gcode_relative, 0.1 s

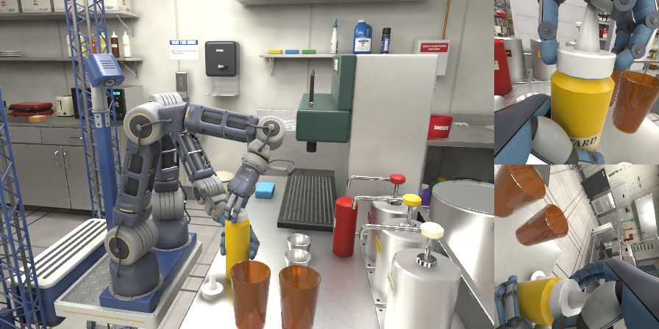R 539 -223 185, -27 7 -96, -27 -96 1, 45, tips 8 8 104, 20 65 105, 5 65 105, -8 37 47. L 539 -229 81, 6 -80 -59, -100 -7 0, 56, tips 12 -6 104, 18 -77 107, 3 -73 106, -11 -75 102. Camera 709 -1013 554, -17 94 -29, 98 18 0

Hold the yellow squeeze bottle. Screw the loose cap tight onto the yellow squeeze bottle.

T1 G91 G1 X0.0 Y0.0 Z0.0 A0.0 B0.0 C0.0 S55.4
T1 M100 (thumb) 1.0 -5.1 -0.5
T1 M100 (index) 0.1 5.7 0.0
T1 M100 (middle) 0.1 5.9 0.1
T1 M100 (ring) 0.0 -0.5 1.5
T2 G91 G1 X0.0 Y0.0 Z0.0 A0.0 B0.0 C0.0 S64.0
T2 M100 (thumb) -0.2 6.6 0.0
T2 M100 (index) 0.0 -3.0 -0.6
T2 M100 (middle) -0.1 -3.6 0.0
T2 M100 (ring) 0.0 -3.1 0.0
